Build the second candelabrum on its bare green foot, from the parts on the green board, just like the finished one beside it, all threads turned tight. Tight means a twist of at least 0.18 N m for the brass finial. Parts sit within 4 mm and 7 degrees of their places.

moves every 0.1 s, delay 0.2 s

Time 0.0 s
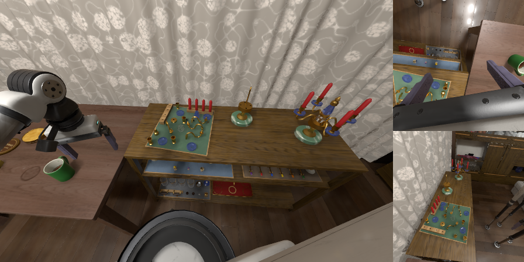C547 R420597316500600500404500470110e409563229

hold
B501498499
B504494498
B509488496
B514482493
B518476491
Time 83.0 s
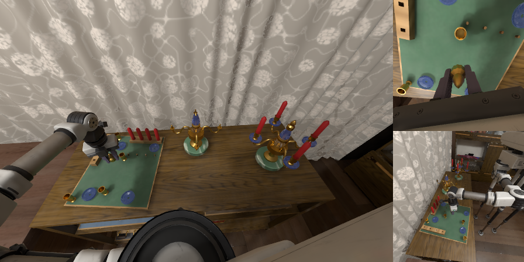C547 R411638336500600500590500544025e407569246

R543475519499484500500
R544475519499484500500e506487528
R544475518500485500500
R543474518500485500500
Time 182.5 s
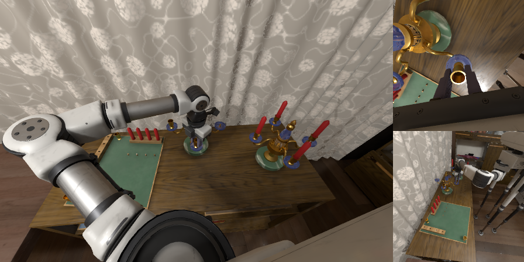C547 R502622344499600505572504430026e424558295

R500501500500500500516
hold
hold
hold
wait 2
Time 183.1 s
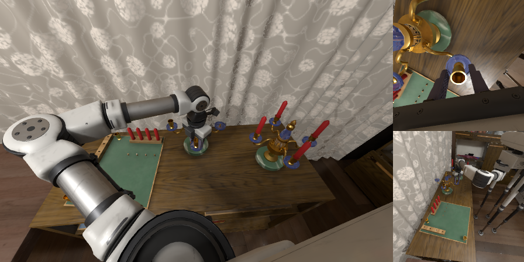C547 R502622344499600505572504430042e424558295

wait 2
R500485500
R497471499
R484466495
R469469490
R458482486
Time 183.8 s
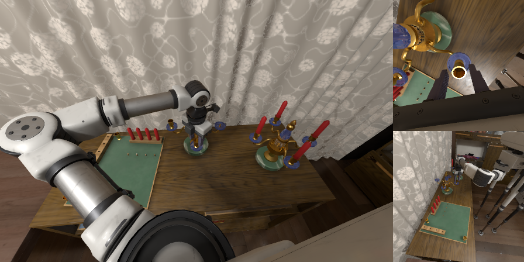C547 R502616344499600505572504430042e424555294

R451497483499501500500
R449509482
R450515483
R451517483
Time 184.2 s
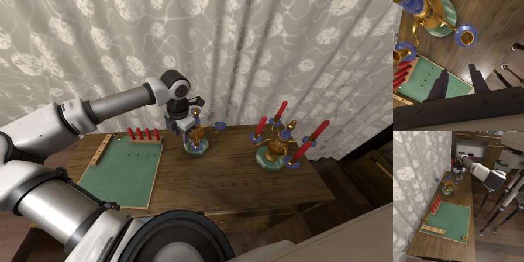C547 R485608339500600505571504430042e416554277

R451518483499501500500
R450518483
R450517484
R451517484499500501500
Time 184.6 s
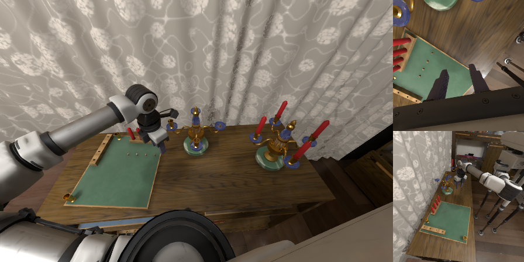C547 R466614332500600505571504429042e408562256

R451517483e500516465
R450517483499501500500
R450517483
R450517483
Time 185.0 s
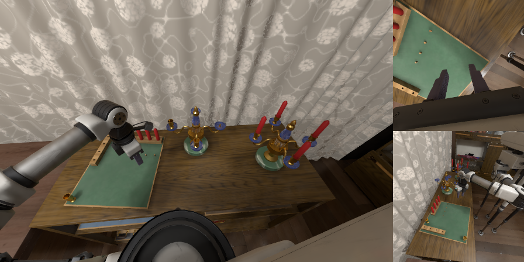C547 R441622324499600503570503429042e407568238

R451517484
R451517484499501500500
R450517483
R450517483
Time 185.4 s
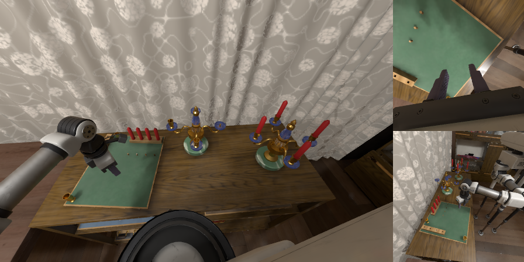C547 R422629318500600503570502428042e408574225

R451517483499500501500
R451517484
R451519484
R451520484500501500500
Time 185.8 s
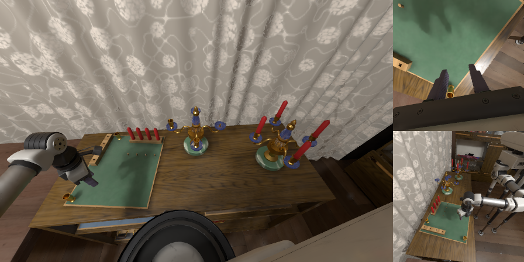C547 R397637310500600501569501427042e410577219

R454521484
R462518488
R473514491499500501500
R486508496
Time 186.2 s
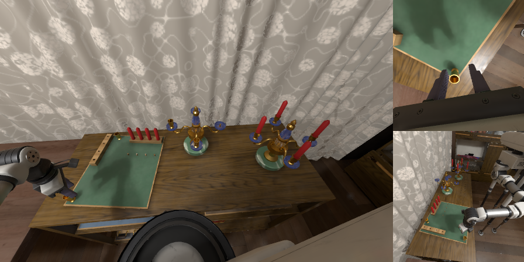C547 R376646303501600501568500427042e410581218

hold
hold
hold
R499510501
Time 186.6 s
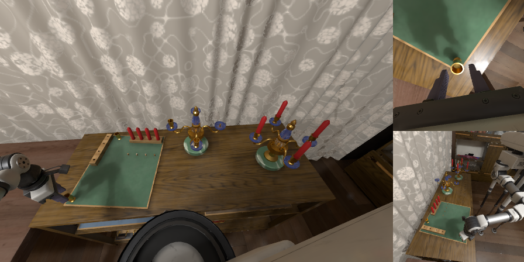C547 R369650300500600500568500427042e410583220

R498519502500500501500e501512501
R499520501e501513501
R500516500
R500509500
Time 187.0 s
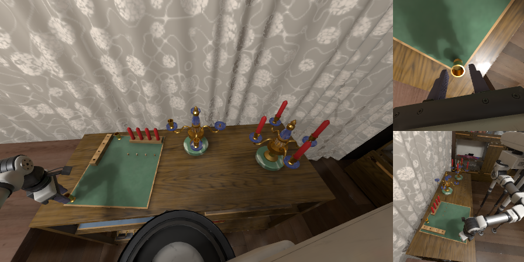C547 R368653301500600500568500427042e410585220

hold
hold
R501500500500500500460
R501500500500500500460
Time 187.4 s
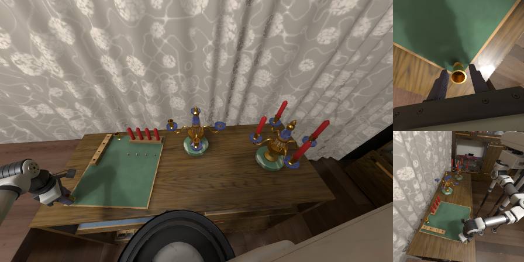C547 R368659301499600500568500427042e410588221

R500500500500500500460
hold
R500500500500500500471
hold
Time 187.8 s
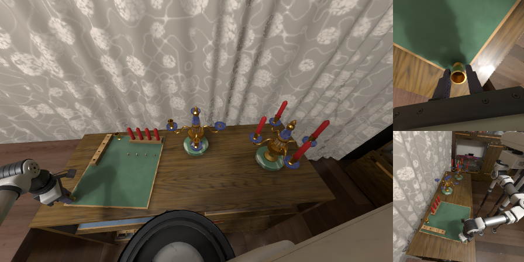C547 R368659301499600500568500427026e410588221

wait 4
R509491502
R519483504
R532479506
R542478508
